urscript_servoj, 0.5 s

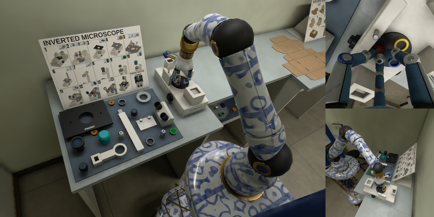R joints -22 42 -36 93 29 55 55, 563 -28 99, 0 1 -100, 19 -98 0, 17, tips 0 -17 146, 14 9 146, -14 8 146. Torso joints 578. Base. Camera 14 436 754, 50 -37 -78, -44 -89 14
servoj([-0.3775, 0.7294, -0.6286, 1.6178, 0.5055, 0.9605, 0.9546])
rq_move(224)
set_thumb([0.000, -0.017, 0.146])
set_index([0.014, 0.009, 0.146])
set_middle([-0.014, 0.008, 0.146])
set_torso([0.578])
set_base([0.000, 0.000, 0.0000])

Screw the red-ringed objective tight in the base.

servoj([-0.3800, 0.7305, -0.6335, 1.6132, 0.5071, 0.9680, 0.9743])
rq_move(212)
set_thumb([0.000, -0.021, 0.147])
set_index([0.018, 0.011, 0.147])
set_middle([-0.016, 0.010, 0.147])
